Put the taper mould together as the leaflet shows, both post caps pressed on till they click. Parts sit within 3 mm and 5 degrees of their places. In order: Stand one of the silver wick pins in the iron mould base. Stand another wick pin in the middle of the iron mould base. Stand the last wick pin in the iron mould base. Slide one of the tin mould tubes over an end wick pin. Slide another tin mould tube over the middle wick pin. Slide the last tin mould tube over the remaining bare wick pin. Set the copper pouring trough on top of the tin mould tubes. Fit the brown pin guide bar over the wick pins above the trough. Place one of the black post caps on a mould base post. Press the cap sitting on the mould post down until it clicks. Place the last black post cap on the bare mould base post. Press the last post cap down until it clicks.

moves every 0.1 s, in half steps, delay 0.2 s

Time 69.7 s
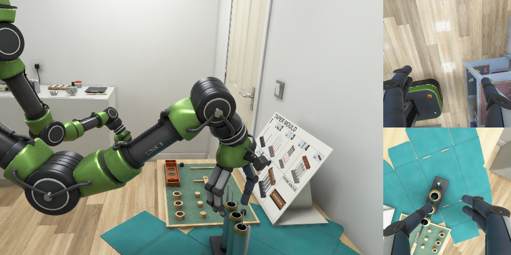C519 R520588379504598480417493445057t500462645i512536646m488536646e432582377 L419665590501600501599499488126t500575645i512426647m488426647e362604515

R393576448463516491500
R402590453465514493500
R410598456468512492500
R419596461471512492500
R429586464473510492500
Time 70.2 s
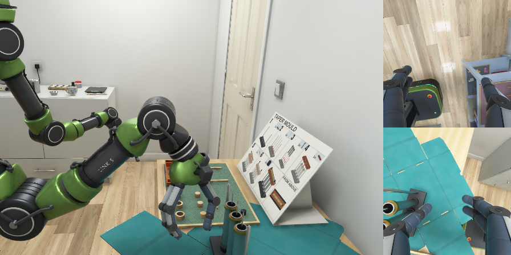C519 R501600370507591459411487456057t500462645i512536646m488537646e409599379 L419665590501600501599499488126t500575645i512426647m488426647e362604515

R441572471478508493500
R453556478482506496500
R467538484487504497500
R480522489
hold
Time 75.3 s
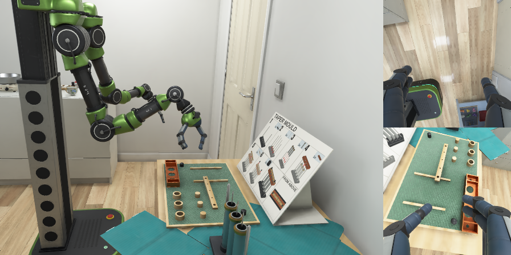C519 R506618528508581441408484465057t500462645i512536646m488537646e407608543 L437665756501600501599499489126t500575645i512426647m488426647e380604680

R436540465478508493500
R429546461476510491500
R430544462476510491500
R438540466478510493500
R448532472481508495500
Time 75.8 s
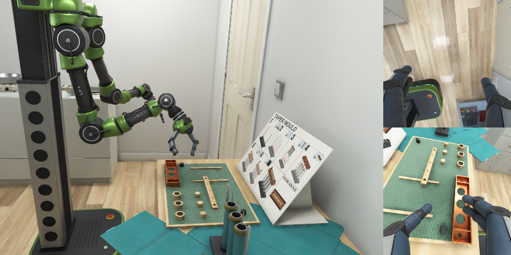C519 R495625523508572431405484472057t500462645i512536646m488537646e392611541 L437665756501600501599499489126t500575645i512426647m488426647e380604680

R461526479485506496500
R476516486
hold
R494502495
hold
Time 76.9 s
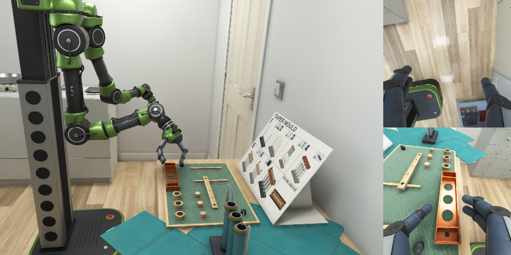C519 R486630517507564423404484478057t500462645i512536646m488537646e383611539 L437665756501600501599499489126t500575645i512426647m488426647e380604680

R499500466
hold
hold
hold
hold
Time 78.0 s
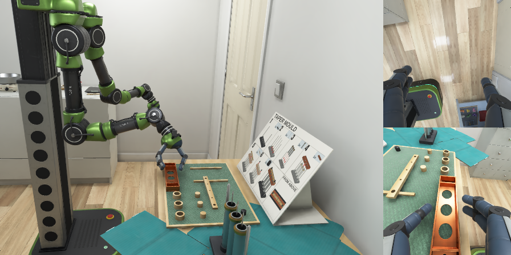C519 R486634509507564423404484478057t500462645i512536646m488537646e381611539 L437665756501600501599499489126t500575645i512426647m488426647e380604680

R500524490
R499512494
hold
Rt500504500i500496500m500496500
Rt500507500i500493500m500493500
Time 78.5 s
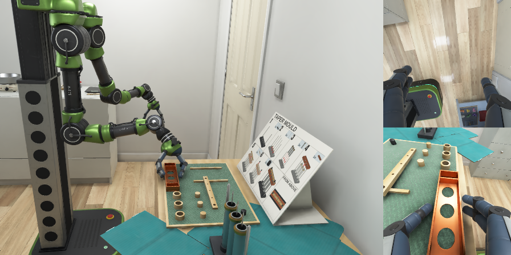C519 R487640507508564423404484477057t500463645i512536646m488537646e380611539 L437665756501600501599499489126t500575645i512426647m488426647e380604680

Rt500508499i500494499m500495499
Rt500518496i500487498m500487498
Rt500526491i500480495m500480495
Rt500527490i500480494m500477494
Rt500527491i500477494m500476494
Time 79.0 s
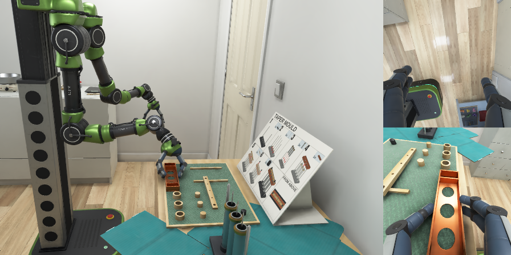C519 R487640507508564423404484477043t500470644i512530646m488531646e380611539 L437665756501600501599499489126t500575645i512426647m488426647e380604680

Rt500526491m500475493
hold
hold
R500482497
R499462494
R505436481
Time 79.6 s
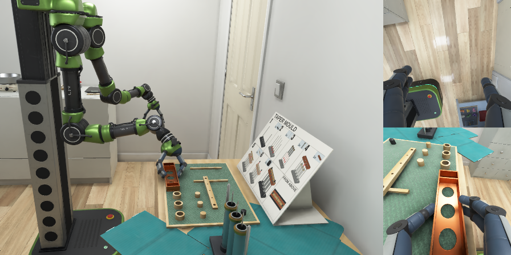C519 R487640507507564423404484477042t500472644i512530647m488531646e380611539 L437665756501600501599499489126t500575645i512426647m488426647e380604680

R513418464
R526408439
R535406418
R540404401t500525492i500477493
R543404394
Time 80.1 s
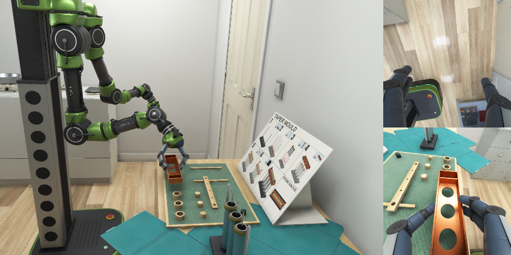C519 R490625499508564424404484477042t500472644i512530647m488531646e386611539 L437665756501600501599499489126t500575645i512426647m488426647e380604680

R545402392
R543402391
R543402391
R543404391
R546404391
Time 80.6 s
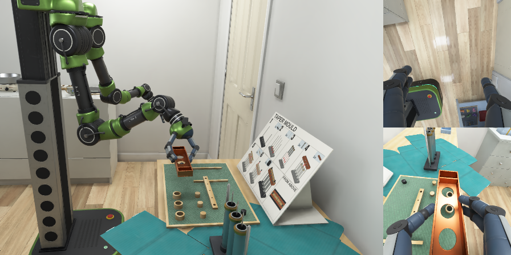C519 R499607478508564424404484477042t500471644i512530647m488531646e403609535 L437665756501600501599499489126t500575645i512426647m488426647e380604680

R546406391
R548414385t500524492i500478493m500476493
R549424381500500500500
R552442373
R553462369
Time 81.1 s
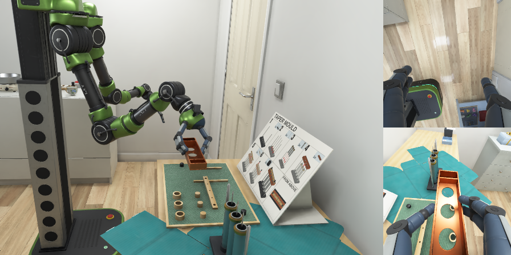C519 R508590456507564424404484477042t500471644i512530647m488531646e422601523 L437665756501600501599499489126t500575645i512426647m488426647e380604680

R556482366500500500500
R557496364
R557506364
R557510364
R556514366
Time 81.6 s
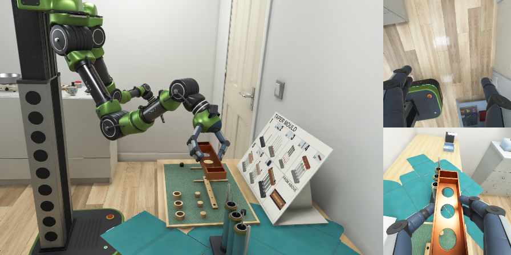C519 R519586430507564424404483478042t500471644i512530647m488531646e435589508 L437665756501600501599499489126t500575645i512426647m488426647e380604680

R555514370
R549512381
R544510397
R533508419
R526506442
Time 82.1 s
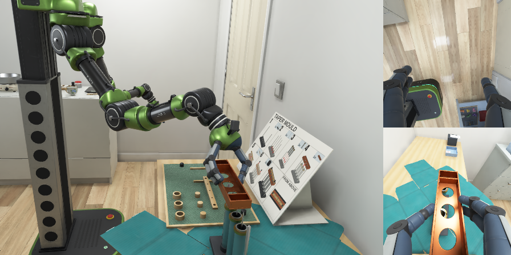C519 R530589404506564424404483478042t500471644i512530647m488531646e443574494 L437665755501600501599499489126t500575645i512426647m488426647e380604680

R515504466
hold
R501498496500500500500
hold
hold
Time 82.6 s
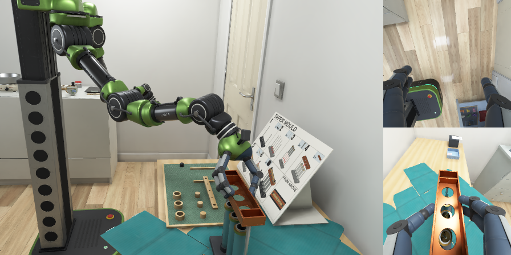C519 R533590397507564424404483477042t500471644i512530647m488531646e446566489 L437665755501600501599499489126t500575645i512426647m488426647e380604680

hold
R498498503497502500500
R496500505497504500500
R496508505
R496516505499504502500
R498530503
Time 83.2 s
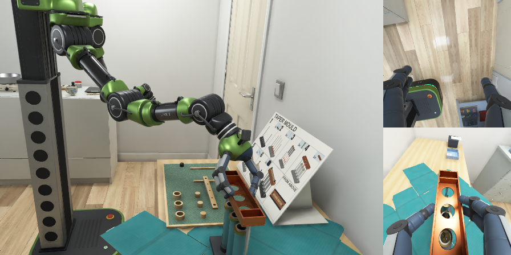C519 R533590397506564423404483479042t500471644i512530647m488531646e446566489 L437665755501600501599499489126t500575645i512426647m488426647e380604680

R498542503
R496544502
R496540502
R496526502
Rt500523493
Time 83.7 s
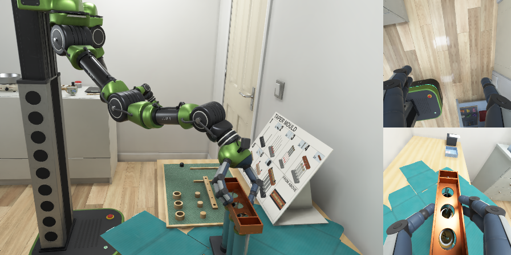C519 R533598397504563423404482480042t500471644i512530647m488531646e446567490 L437665755501600501599499489126t500575645i512426647m488426647e380604680

hold
hold
hold
hold
hold
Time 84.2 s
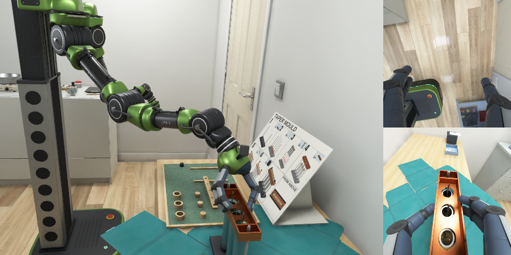C519 R533600397504563423404482480042t500471644i512529647m488531646e446567490 L437665755501600501599499489126t500575645i512426647m488426647e380604680

R498496503
hold
R498494503
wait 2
R498496503
R498496503
hold
R498498503
R498502503500502497500
R498506503
R499508502
R499508502
R497508500
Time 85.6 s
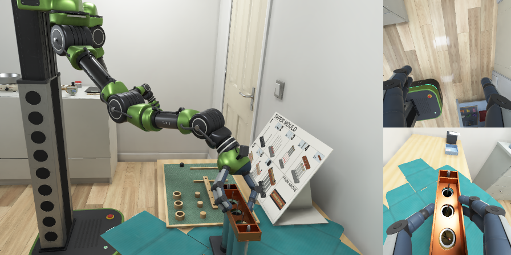C519 R533601397504563423403483481042t500471644i512529647m488531646e446568490 L437665755501600501599499489126t500575645i512426647m488426647e380604680

R496506502
R496504502
hold
hold
hold
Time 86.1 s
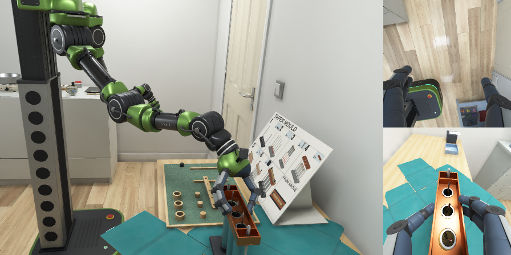C519 R533602397504563423403483481042t500471644i512529647m488531646e446567490 L437665755501600501599499489126t500575645i512426647m488426647e380604680

hold
Rt500514497i500481494m500481496
Rt500504503i500496501m500495502
Rt500483506i500517504m500519505
Rt500462503i500538503m500532503
Rt500457498i500541499m500536498
Ri500530496m500525496
Ri500515496m500516496
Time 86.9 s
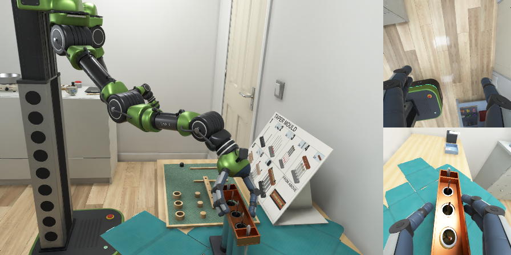C519 R533603397504563423403483481088t500447650i512552651m488552651e446568490 L437665756501600501599499489126t500575645i512426647m488426647e380604680

Rt500495498m500509498
hold
hold
R498480503
R498460506
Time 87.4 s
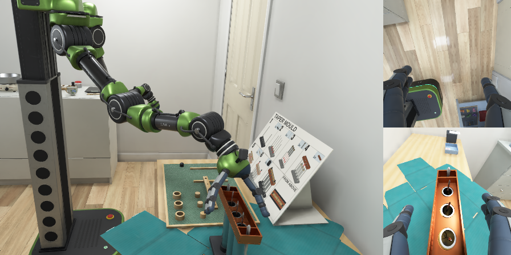C519 R533603397504563423403483481126t500425645i512574647m488574647e446568490 L437665756501600501599499489126t500575645i512426647m488426647e380604680

R497430510
R495414519t500505500i500496500m500496500
R485420544507500501500t500513500i500488500m500488500
R476444573514502501500
R464482599523504500500t500512500i500490499m500489499
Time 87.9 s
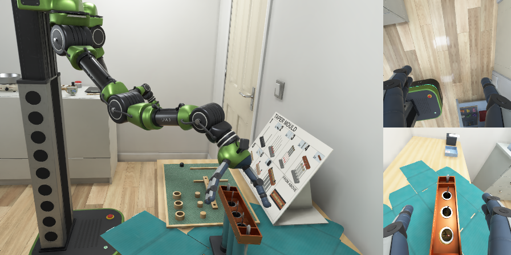C519 R533591400504564423403483481122t500430646i512569647m488569647e446568491 L437665755501600501599499489126t500575645i512426647m488426647e380604680

R458518614526504500500t500512500i500490499m500489500
R453540624528504500500t500512500i500490500m500489500
R450552627530506501500t500512500i500489500m500488500
R451556629532506502500t500512497i500488499m500488499
R452556631533506501500t500512492i500489496m500488495
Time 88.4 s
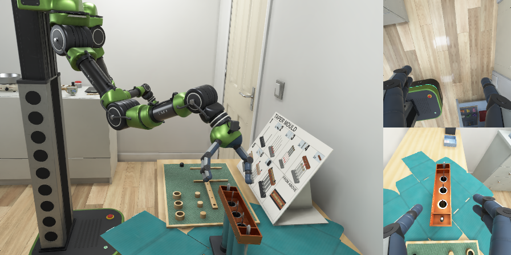C519 R526592419503574433403487480089t500447646i512554647m488553647e440581500 L437665756501600501599499489126t500575645i512426647m488426647e380604680

R451558629533506501500t500513486i500488490m500488489
R451558629533506501500t500512486i500487485m500487485
R451558629533504501500t500511491i500489488m500489489
R451558629533504501500t500511496i500490493m500490494
R452558628532504502500t500509499i500490498m500490498
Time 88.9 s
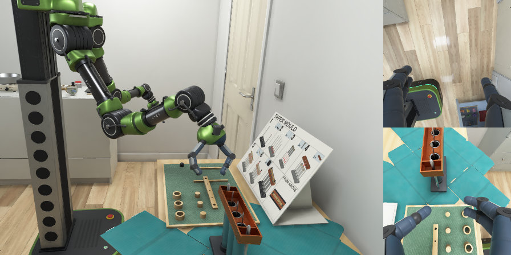C519 R517604447502587452402491482046t500468631i512532633m488531633e432592510 L437665756501600501599499489126t500575645i512426647m488426647e380604680

R453556624530506501500i500494499m500494499
R457552612527504501500i500494500m500495500
R463544598526504500500t500503499i500498499m500498499
R471536579520502501500t500501500i500498500m500498500
R477526558516502500500m500499500
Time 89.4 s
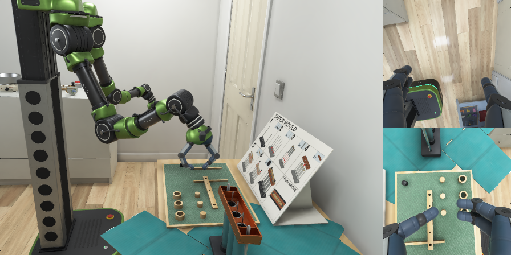C519 R509614469501595467402495483029t500477629i512523631m488523631e422600520 L437665756501600501599499489126t500575645i512426647m488426647e380604680

R484516536510502500500t500499500
R491508518
hold
hold
hold
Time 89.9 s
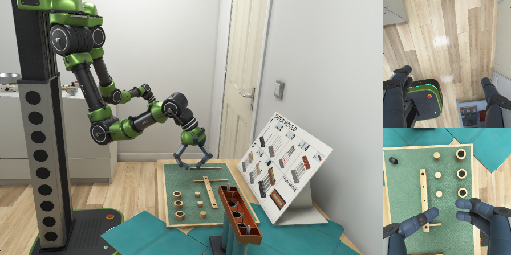C519 R506619479500597475401496484027t500477629i512522631m488521631e419603523 L437665756501600501599499489126t500575645i512426647m488426647e380604680

hold
hold
R500500497
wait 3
B501499500
B506492500
B514480500
R502504494 B523468500
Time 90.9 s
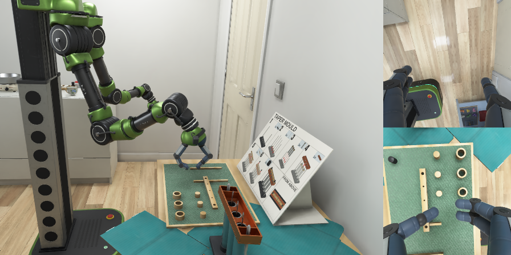C519 R506619479500597476401496484027t500477629i512522631m488521631e420603521 L438665755501600501599499489126t500575645i512426647m488426647e382604679

B528461500
B528461499
B524468499
B515480500
hold
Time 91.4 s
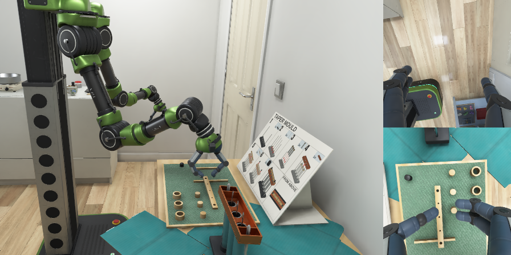C519 R524620460500597476401496484027t500477629i512522631m488521631e436602505 L456665737500600501599500488126t500575645i512426647m488426647e398604663

hold
hold
hold
hold
hold
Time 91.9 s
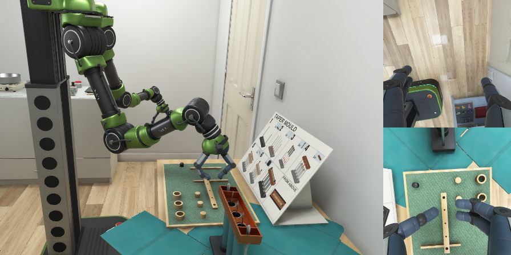C519 R524618461500597475401496484027t500477629i512522631m488521631e437603504 L455665738501600500599499489126t500575645i512426647m488426647e399604662

hold
hold
hold
R497498500
hold
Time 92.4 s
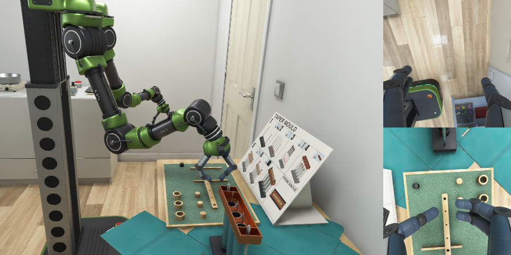C519 R525619460500597476401496484027t500477629i512522631m488521631e438603504 L456665737501600501599499489126t500575645i512426647m488426647e399604662

hold
hold
hold
R496506512504500501500
R494514526508502499500
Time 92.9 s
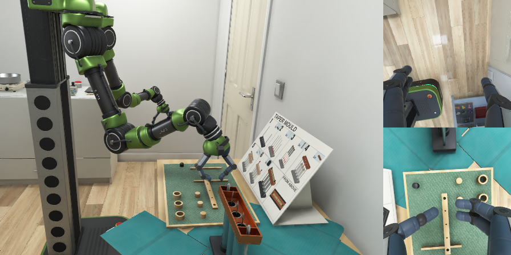C519 R525619460500597476401496484027t500477629i512522631m488521631e438603504 L456665737501600501599499489126t500575645i512426647m488426647e399604662

R494526543516502500500
R492536558521502499500
R491544572526502500500
R491550579528504500500
R491548579527504501500
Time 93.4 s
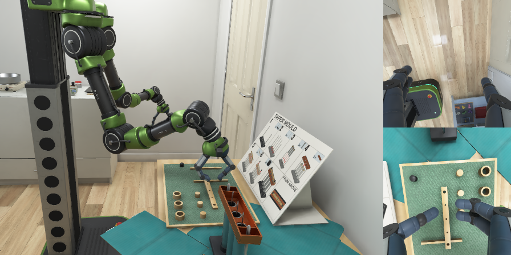C519 R524623467500599484401498485027t500477629i512522631m488521631e435604506 L456665737501600501599499489126t500575645i512426647m488426647e399604662

R491544572526504500500
R492534558520502501500
R494528543516502500500
R497516526
R497508513
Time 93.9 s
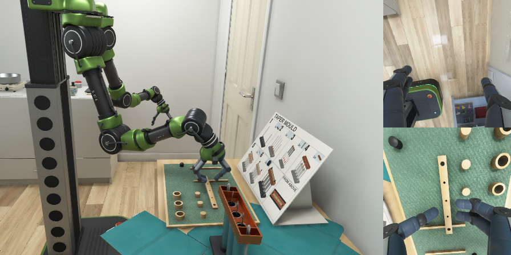C519 R523632483500600501401500487027t500477629i512522631m488521631e430606510 L456665737501600501599499489126t500575645i512426647m488426647e399604662

R498502506503500500500
hold
hold
hold
R500512497
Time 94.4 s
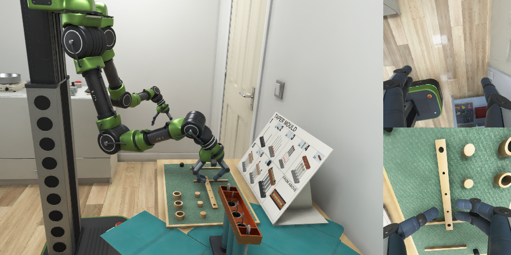C519 R523634485500600503401500487027t500477629i512522631m488521631e430606510 L456665737501600501599499489126t500575645i512426647m488426647e399604662

R500524497503500500500
R501536498
R500542500
R500540500
R498532499
R498520499
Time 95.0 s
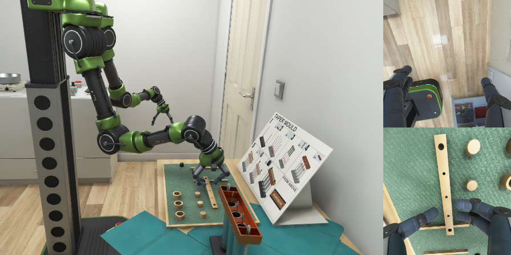C519 R523639485500600505401500487027t500477629i512522631m488521631e429607511 L456665737501600501599499489126t500575645i512426647m488426647e399604662

hold
hold
hold
Rt500504500i500496500m500496500
Rt500505500i500495500m500495500
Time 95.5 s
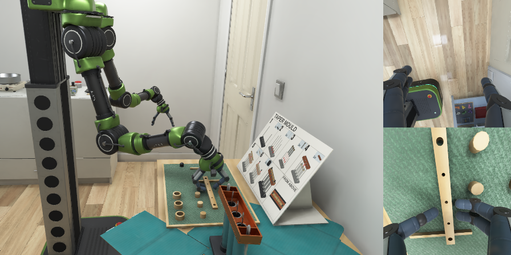C519 R523643484500600504401501487027t500477629i512522631m488521631e428607511 L456665737501600501599499489126t500575645i512426647m488426647e399604662

Ri500495500m500495500
Rt500505500i500495500m500495500
Rt500505500i500495500m500495500
Ri500495500m500495500
Rt500505500i500495500m500495500
Rt500501499i500499499m500499499
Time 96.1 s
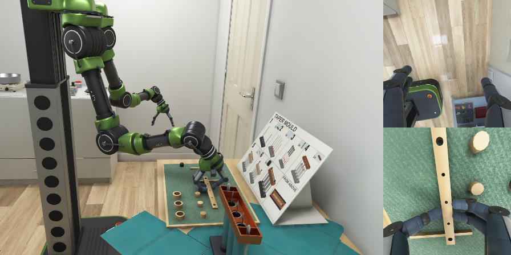C519 R523643485500600504401501487013t500485629i512515631m488514631e428607511 L456665737501600501599499489126t500575645i512426647m488426647e399604662

Rt500502498i500499498m500498498
Ri500499498
Rt500503499i500497499m500497499
Rt500503499m500496499
Rt500504499i500496499
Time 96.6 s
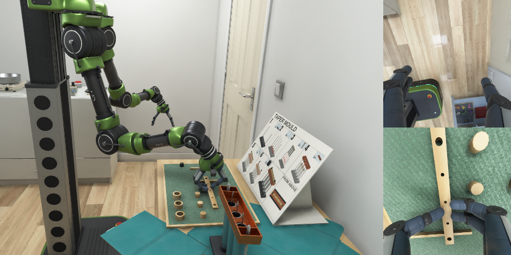C519 R523642485500600504401501487009t500487628i512513630m488513630e428607511 L456665737501600501599499489126t500575645i512426647m488426647e399604662

Ri500496498m500496498
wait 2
R498492499
R498480499
R498460496
R497442490
R494424475
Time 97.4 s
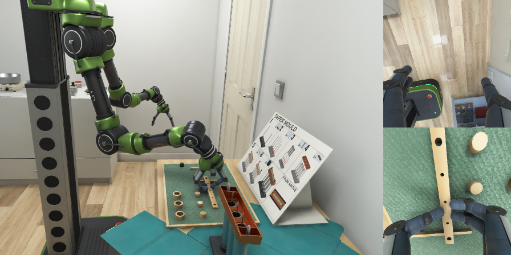C519 R523640484500600504401501487009t500487629i512512630m488512630e428607511 L456665737501600501599499489126t500575645i512426647m488426647e399604662

R491410460498500499500t500505497
R489398443
R488388429
R485384422498500499500
R484382418
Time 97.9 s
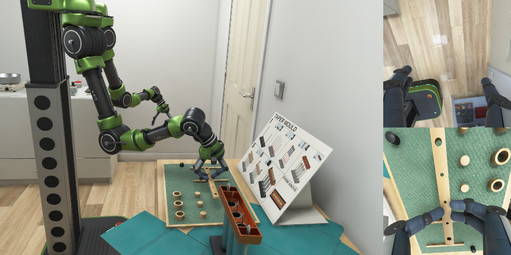C519 R522625478501600504401501487009t500487629i512512630m488512630e434604506 L456665737501600501599499489126t500575645i512426647m488426647e399604662

R484382418
R485384416498500499500
R487388410500500497500
R490394403
R499410392500500497500
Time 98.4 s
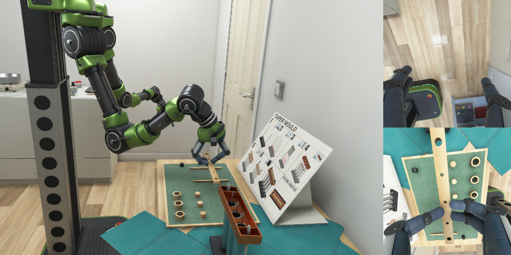C519 R520602462502600503401502487009t500487629i512512630m488512630e443597494 L456665737501600501599499489126t500575645i512426647m488426647e399604662

R508430381498500499500
R518456371497500498500
R525480366
R531502364497500498500
R535516367
